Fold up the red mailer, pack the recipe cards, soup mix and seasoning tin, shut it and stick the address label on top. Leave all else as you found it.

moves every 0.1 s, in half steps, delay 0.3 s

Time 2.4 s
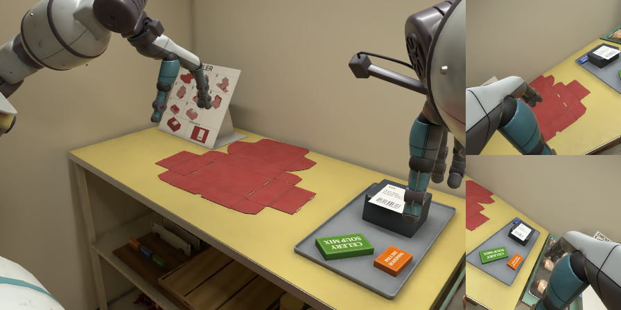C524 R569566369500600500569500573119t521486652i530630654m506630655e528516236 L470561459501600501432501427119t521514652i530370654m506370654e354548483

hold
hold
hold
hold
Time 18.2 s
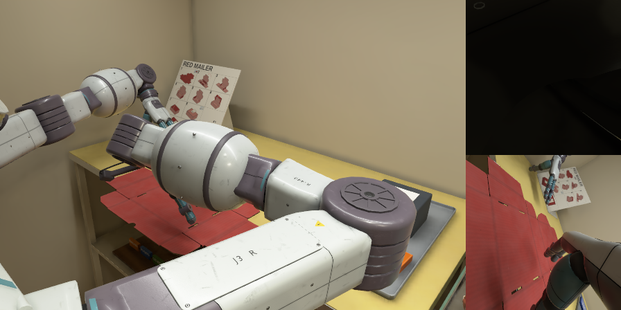C524 R475616453554584504505493600119t521486652i530630653m506630654e539572358 L434625561496599489425504566119t520535642i537322619m506310626e379578487

R456506523501474473500e468472540
R461504521501478477500e472472533
R467502516502482482500
R480502508501488490500
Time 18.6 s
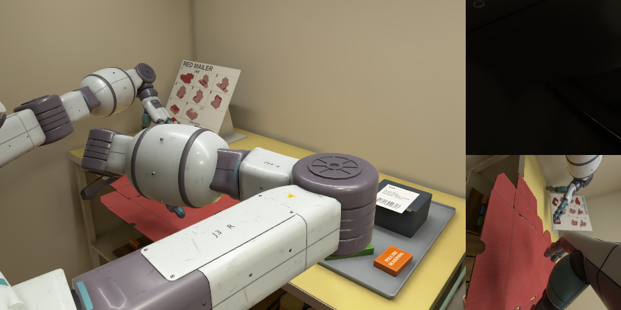C524 R465616459569571516484494598119t521486652i530630653m506630654e532567368 L433625561496599490425503566119t520535642i537322619m506310626e378578487

R495502503499496496500
L502500501
hold
hold
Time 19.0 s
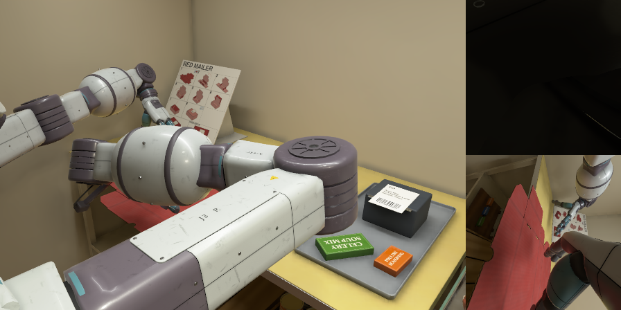C524 R461616461574564523475495597119t521486652i530630653m506630654e529564372 L433625562496599490425503566119t520535642i537322619m506310626e378578487

R509520499
R516538497
R518544497
R511536499e503518497
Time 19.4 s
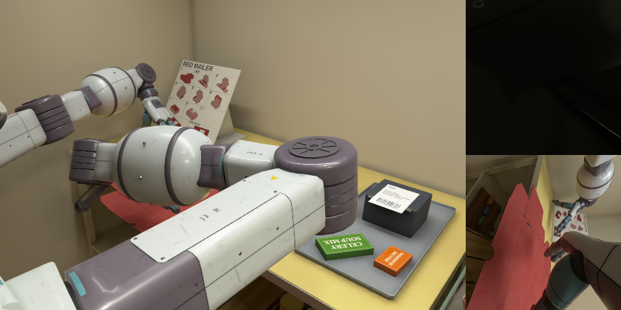C524 R462618461574564522475495597119t521486652i530630653m506630654e529565371 L433625562496599490425503566119t520535642i537322619m506310626e379578487

R504532499e500512500
R500528500e503514499
R500528500e497518503
R501528498501500503500e500518500
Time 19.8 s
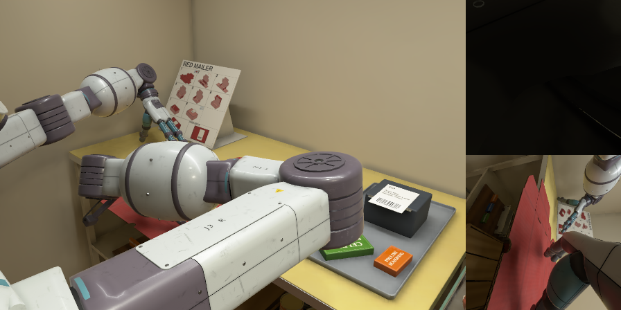C524 R464626461574564522475495597119t521486652i530630653m506630654e531570370 L433625562496599490425503566119t520535642i537322619m506310626e379578487

R503522499509500505500
R507516498519498506500t508500501
R509512497527494509500t512500501
R512512496530490510500t514501502i505500501
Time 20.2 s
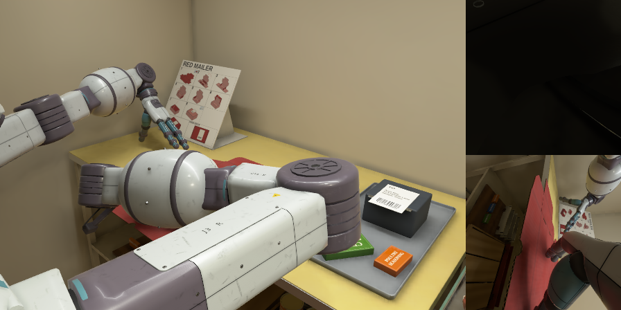C524 R463629461573564524476492597119t513486651i526630653m506630654e531572370 L433625561496599490425503566119t520535642i537322619m506310626e379578487

R512510496527488509500t515501502i506500500e532528454
R511512499521488507500t515502502i506500500e526522460
R509516503513492506500t515501501e518518472
Rt515503502i505502500
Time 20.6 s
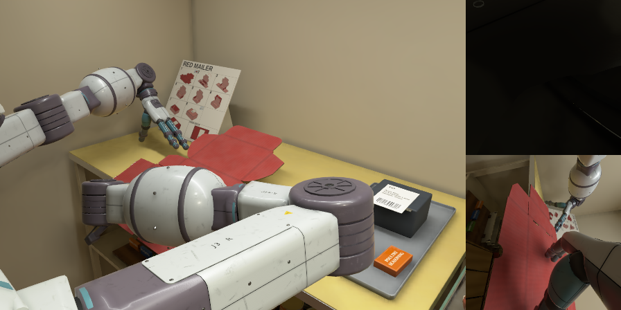C524 R464627460567562541471471591119t517485651i529629654m506630654e536578364 L433625561496599490425503566119t520535642i537322619m506310626e379578487

hold
Rt516504502
Ri504501500 L506504500
Rt516504502 L520506485497502501500
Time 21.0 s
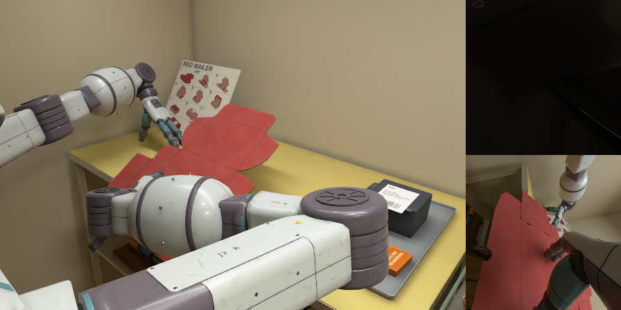C524 R464627460565561544470467590119t518485651i530630654m506630654e538578361 L433625561496599490425503566119t520535642i537322619m506310626e379578487

Rt516504502 L536510468496504501500
Rt517504502 L550510458496506501500e480512504
L554510451493508502500
L555508449493508502500
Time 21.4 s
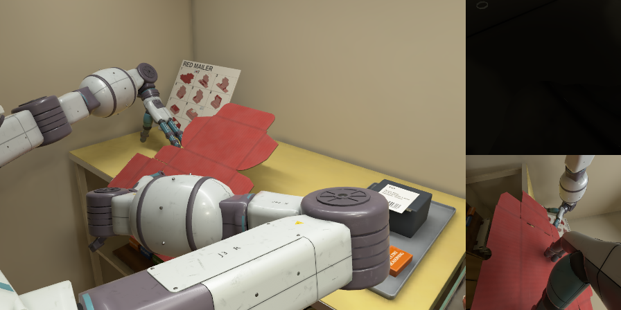C524 R464627459565561544470468590119t519485651i530630653m506630654e538578361 L437625557495599489426504567119t520535642i537322619m506310626e376580487

R506520508t517505502i503500500 L554512451493506502500
L548510457494504500500
R506520508502500501500 L539508466494504500500
R505522510494506498500t517505501i503500500 L523506482
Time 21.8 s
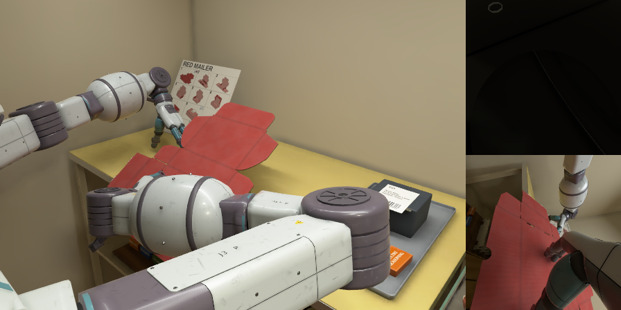C524 R464627459565561544469468590119t520485651i530630653m506630654e538578361 L448626546492599486430505571119t520535642i537322619m506310626e375583487

R504524512484510497500
R504528514475510494500t517505501
R502530513471510492500t517506502 L499502502498502499500i501495493
R503530511472508495500t517506502e474486534 L492492493494506504500
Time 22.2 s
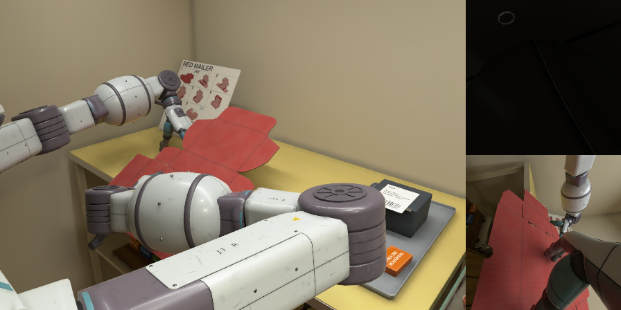C524 R464627460569562537472476593119t521485651i529630653m506630654e536576364 L453627540492598484431506572119t520535642i537322619m506310626e375585487

R506530508476506496500i507499501 L483484482491512508500i502495493
R506528506484504499500i508499501 L477482473494514504500
Rt514505501 L474486470500512500500i505496494e449498506
Rt513505501 L470494471508506490500i507496494e406504503
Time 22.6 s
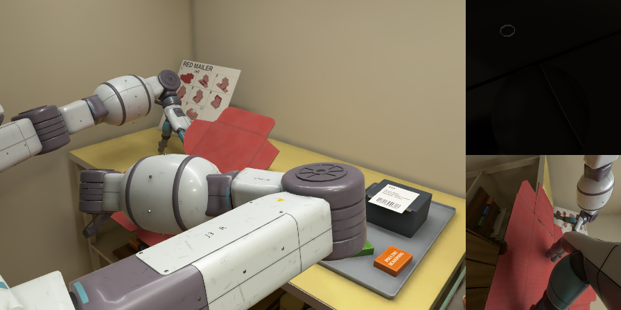C524 R463628460573563526474491596119t524486652i525631653m506630654e531572370 L451625538488598481434506575119t520535642i536320617m506310626e375585487

Ri509497501 L467500472515500480500i508496494
Rt512505502i510497502 L465504473515496480500i509497493
L466506474513494485500
Ri511496502 L469506473509492492500i506498496
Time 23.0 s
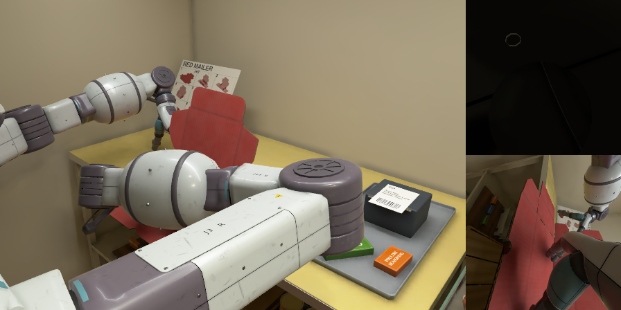C524 R463628460573564525474492596119t523486652i525631653m506630654e531571370 L445622531493599488437505577119t520535642i538316611m506310626e357586488

Rt513505502i512495502 L465508472504492499500i502497495
Ri512495502 L463510471504490501500i499497495
Ri512495502 L465512472504490501500i496499498
Ri512495502 L467520472502492501500i495502502e436494483
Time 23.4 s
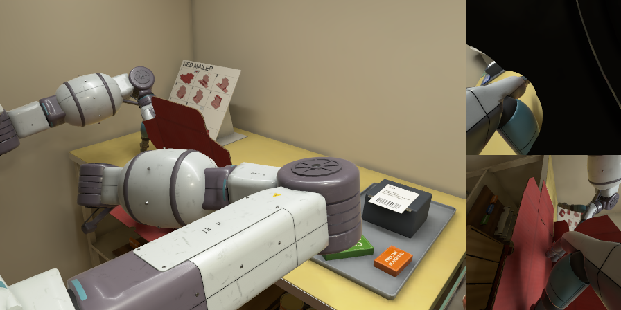C524 R463628461573564524475493597119t522486652i527631653m506630654e530571371 L438623525499600496432502573119t520535642i541316610m506310626e338587485

Ri512494502 L472524476500494500500i498502503
Rt514505502 L483520488497496501500i502501502
L494512498i508500499
Ri510493503 L501508504500502500500i513499498
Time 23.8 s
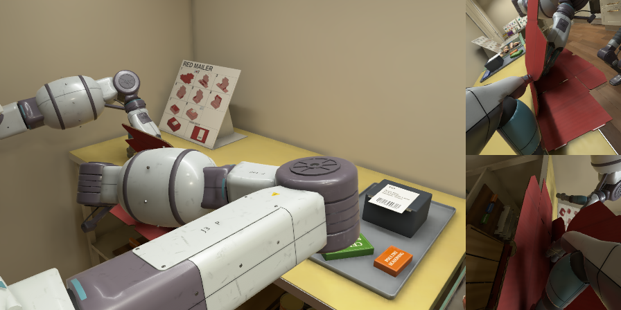C524 R463628461574564522477494597119t520486652i530631653m506630654e530571371 L431625518498600498426500567119t520535642i533317612m506310626e325586482

Rt516506502 L503504505i513499497
L514498515498508499500i512498494
Rt517506502i509493502 L529490528498512499500i506498496
L539490536499514497500i499497495
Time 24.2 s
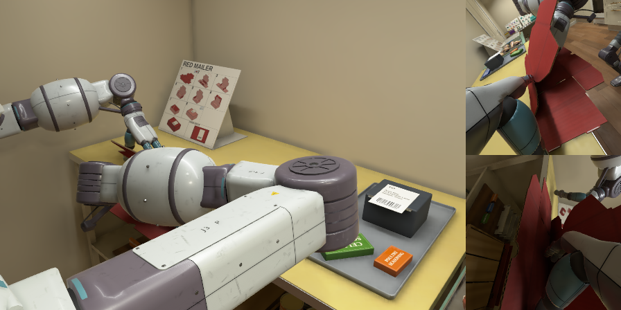C524 R463628461574564522477494597119t520486652i531631653m506630654e530571371 L430626518498600498425500566119t520535642i542317612m506310626e324586481

Ri509492502 L539492536497514497500i490496495
L539496536496514499500i487499498
Rt518506502i508492503 L541500537494512500500i487500500
Rt518507502 L542504537489512507500i490502503e595490513
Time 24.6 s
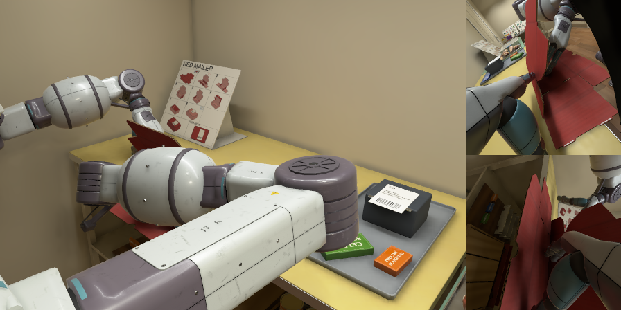C524 R463627461574564522477494597119t520486651i531631653m506630654e530571371 L437623524500600495431504572119t520536642i543315609m506310626e336588485

Ri508491502 L540504539485510514500i497501502
R506530500497496501500i508491502 L539506536485506518500i507502503
Rt519507502 L535510535489502520500i512503504
Ri507489503 L531514533496496513500i508501502
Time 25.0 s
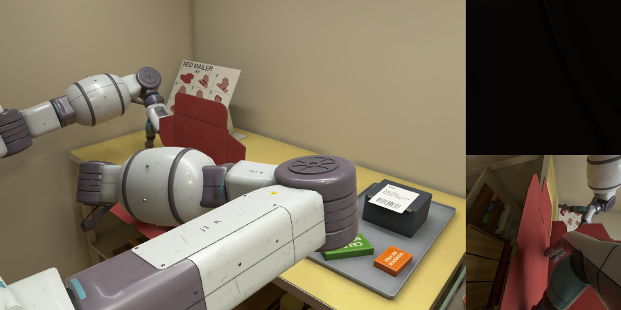C524 R463627461574564522477494597119t520485651i531630653m506630654e530571371 L444622531496599486437508578119t520536642i528317611m506310626e356586487

Rt519508502i507486504 L529516533501492504500i503499498
Ri506484504 L518514523
Ri506482505 L507508511502496501500i500498498
Rt520509503i506481505 Li500497496
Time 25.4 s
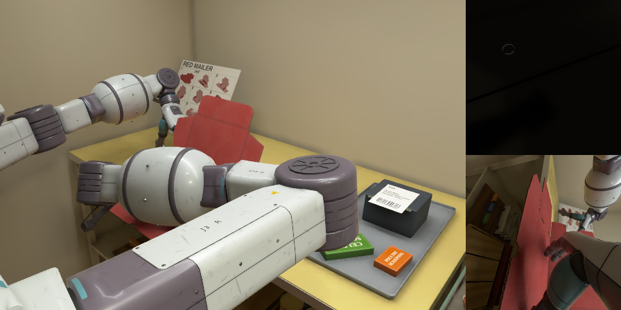C524 R463627461574564522476494597119t520485651i531631653m506630654e530571372 L450624537488597480435508576119t520536642i538321618m506310626e375584487

Li500498497
Rt520510503 L503504503
hold
Rt520511503 L505504504i499503502
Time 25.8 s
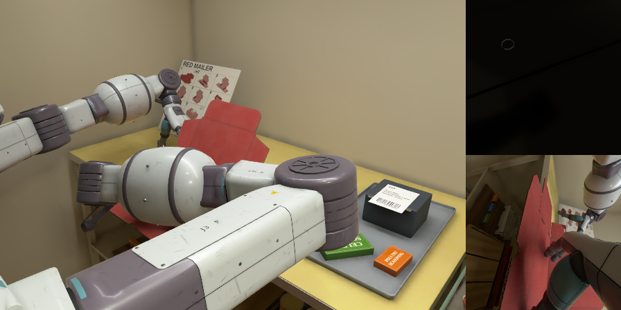C524 R463627461574564523475494597119t520484651i530629654m506630654e530571371 L451625538488597480434507575119t520536642i538319615m506310626e376584487

L506508506i499503504
Rt521511503 L506508506
hold
Li500501501
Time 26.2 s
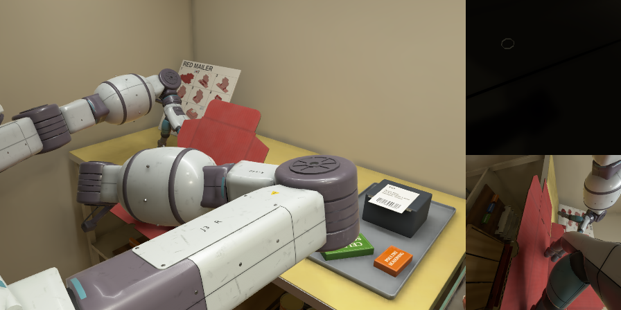C524 R463627461574564522475494597119t521485651i530629654m506630654e530571371 L452625538488597481434507575119t520536642i537322618m506310626e377584487

Rt521512503
R508526501i506483504 L498504506
R506506500 L477502520
R507482498497498501500t521513503 L451500539500498500500
R513474500496494507500e516480476 L431496551501498498500
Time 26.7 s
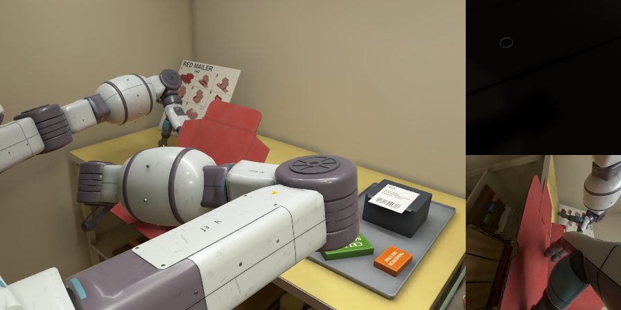C524 R463627461574564522475494597119t521485651i530629654m506630654e530571371 L452625538488597481434507575119t520536642i537323620m506310626e377584487

R517474499491490514500t509507501i503493501 L417494553501496498500
R527480496487486521500t505501500i496512498 L410492537503494499500e444488505
R533490496485482525500t488494499i494516496 L407492513503490499500e394500503
R533494496485480525500t482491498i494515496 L410494485503488497500e355514498
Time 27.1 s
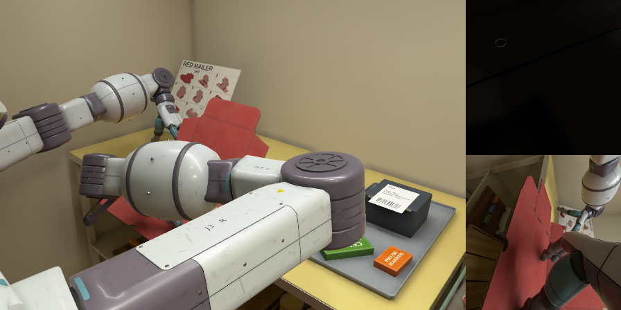C524 R465623461571567523472497596105t540496654i536613658m506630654e534567366 L440624547490598481433508574119t520536642i537323620m506310626e374582487

R530494497485482525500t483491498 L416496462504486495500e337520488
R532496498483482526500t490494498 L419496446502484494500e330516471
R534496499483482526500 L418496437500482494500e337506463
R537498497483480526500 L420498429501480492500
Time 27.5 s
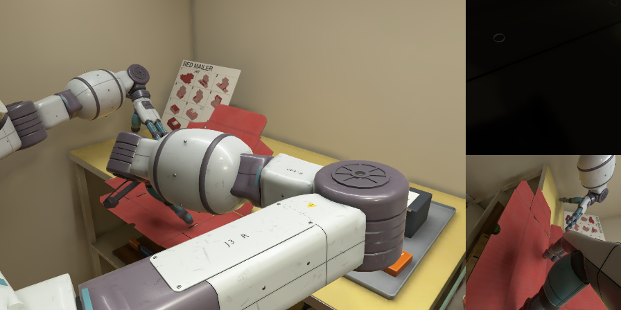C524 R471622460554581522459502591118t526489653i530625655m506630654e543567352 L419623546493598483427506568119t520536642i537323620m506310626e346584487

R536498499482480528500 L430502420501480492500
R536498499482480528500 L445506410500482494500
R536498499480482527500 L461512403500484494500
R535498501480482527500 L473516398500486494500
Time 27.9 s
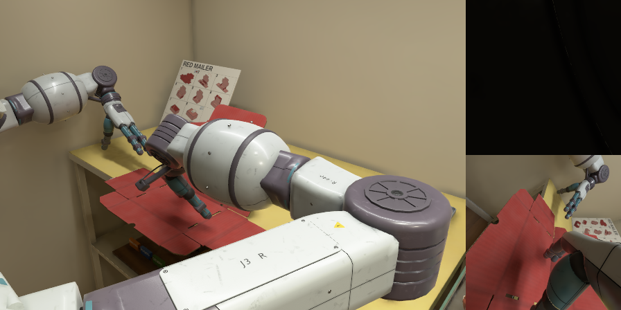C524 R477622459537591518447505584119t522486652i530626655m506630654e548568342 L404623533498599485419507559119t520536642i537323620m506310626e311584477

R535498501482480528500 L475516397500486494500
R532502500486484523500e501526498 L475516397501484492500
R523508501488488517500e499520502 L473516396501484492500
R513518500492492510500e499520504 L473516396500486494500e422456424
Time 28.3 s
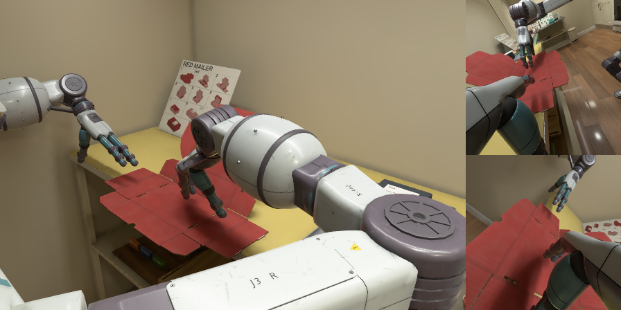C524 R483621459516598509434504575119t522486652i530626655m506630654e550573338 L396625512503599488413509549119t520536642i537323620m506310626e288577462

R504530501e499520502 L473518396500486494500e431458422
R502534501e500516500 L475518397500484494500e434456419
R500536500e500516500 L476518395500484494500e440454419
R501528498 L478522400502486494500e450460422
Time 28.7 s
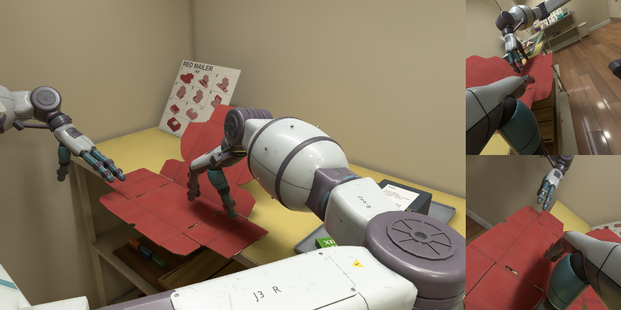C524 R487624459505600503428501569119t522486652i530626655m506630654e550578338 L391629490508599490409511539119t520536642i537323620m506310626e271567446

R501526498496500499500 L486534409502486494500
Ri500504498 L499554432500488494500
L515572461499490496500
Ri500505498m500500502 L524582478501492496500
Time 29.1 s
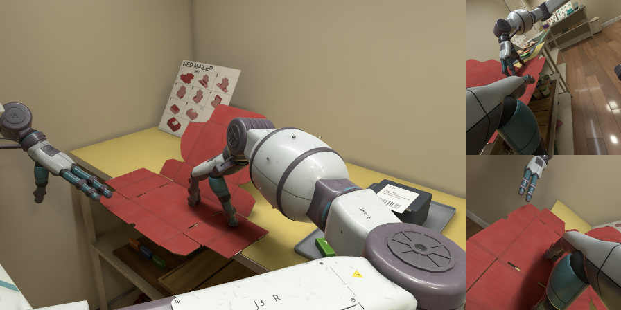C524 R487627459503600506428498569119t521486652i530627654m505631653e550580337 L386634466513599494405514527119t520536642i537323620m506310626e260558429

L528582484501494496500
Rt500501500i500506498m500500502 L531564496501494498500
Ri501507498 L535540516
Ri500504499 L536518531
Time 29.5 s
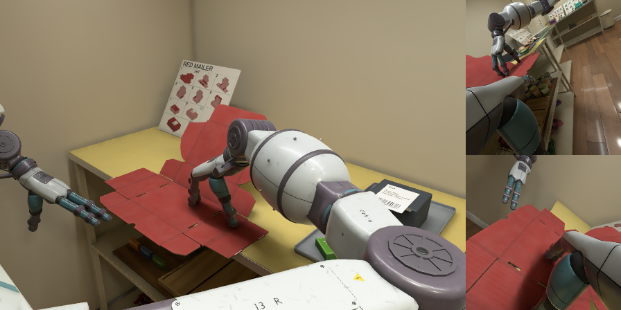C524 R487627459503600506428498569119t521485651i530627655m506630654e550581337 L390648460516599496404517522119t520536642i537323620m506310626e262559432

Rt501502501i500499500 L537504535
L523488525
L506470508501500503500
Rt500502500m500501502 L496456499
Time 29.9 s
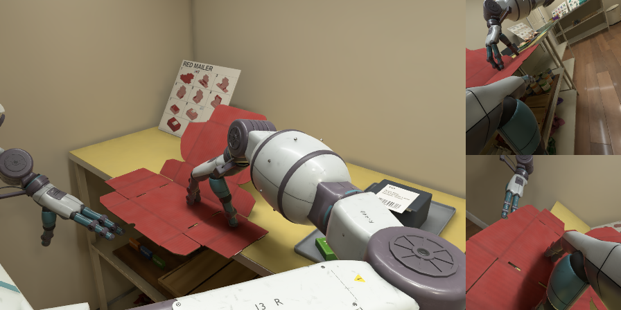C524 R487627459503600506428498569119t521485651i530632653m506630654e550581336 L397655463517599496404517520119t520536642i537323620m506310626e267563441

L494452494501500503500
Rt500502500i501506498 L497452497501500504500m499498496
Ri501507498 L501452503501500504500m498495493
Rt500503500m502500501 L506452508501500504500m497495493e494502494
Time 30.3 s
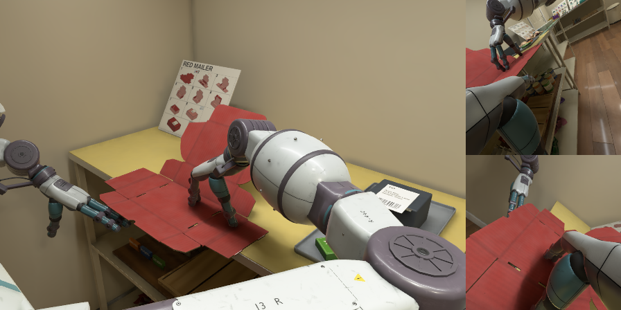C524 R487627459503600506428498569119t522486652i530625655m505630655e550581336 L398648464515599497403515520119t520536642i537323620m507311627e266561438

L511452512m496493491
Rt500504500i500499500 L514454515499498504500
Rt500505501m503499501 L517456518499498504500m496495494
L522458524501500504500m498498498
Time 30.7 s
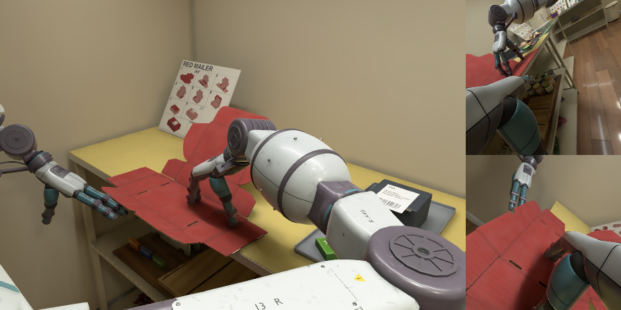C524 R487627459503600506428498570119t522486651i530632653m505631655e550581336 L397638464511599498403511521119t520536642i537323620m507310625e265561437

L525462527m499500501
Rt499505501m503498501 L529470533499498502500m499501502
L534480537499498504500m498499499
Rm504497501 L537490540501498504500m495495493
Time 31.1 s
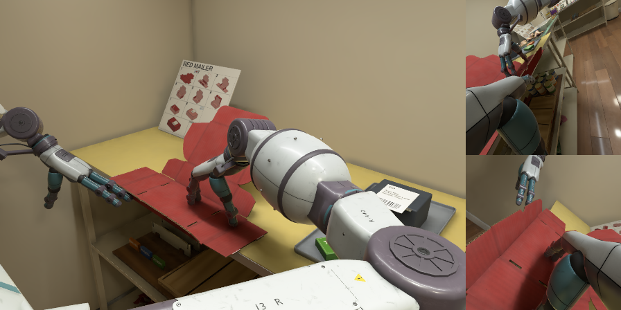C524 R487627459503600506428498570119t522486651i530630653m505632654e550580337 L400629468506600499402506521119t520536642i537323620m506310626e268563442

Rm504496502 L539500540501496504500m491495493
Rt498504501 L536512537501496504500m488495493
Rm505495502 L533522534m486494491
L528532530501496503500m486494490
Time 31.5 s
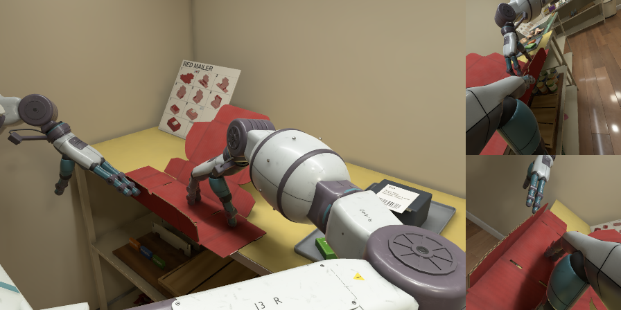C524 R487627459504600506429499570119t522488651i530630653m504632654e550580337 L406626475502600500402502522119t520536642i537323620m510314630e276569451

Rm505494502 L522542524m491496493
L513540517m494500501
Rm505494502 Lm496505507
Lm499505508
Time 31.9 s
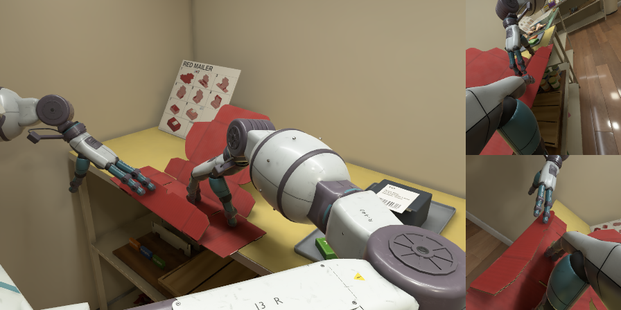C524 R487627459504600506429498570119t522488651i530630653m505632654e550580337 L412629481502600500402502522119t520536642i537323620m504306618e281573456

L507516504m500511515
Lm501512515
Rm504494501 Lm500512515
L504518501m498508511
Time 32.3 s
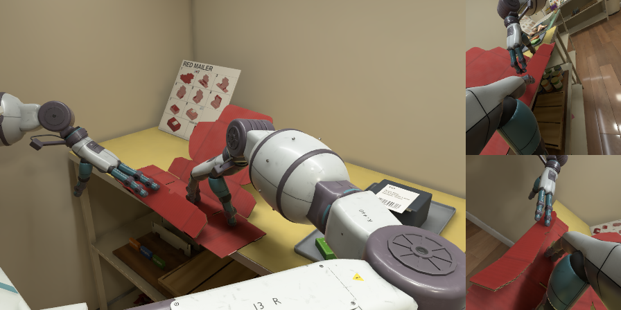C524 R487627459503600506429498570119t521489651i530630653m506631655e550580337 L413632482506600501403505522119t520536642i537323620m506303616e280573456

Lm495502503
Rt500503501m504493502 Lm493498498
Lm490499498
Lm489499498
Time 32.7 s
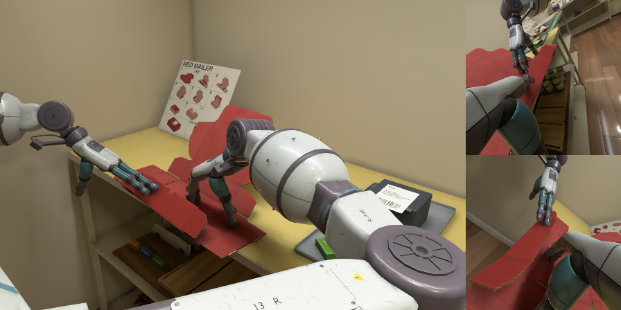C524 R487627459504600506429499570119t521489651i530630653m506632654e550580337 L414631482507600501402507521119t520536642i537323620m509306621e280573455

Lm488499498
Rm504493502 Lm488500499
Lm489502502
Rm503493502 Lm490503504
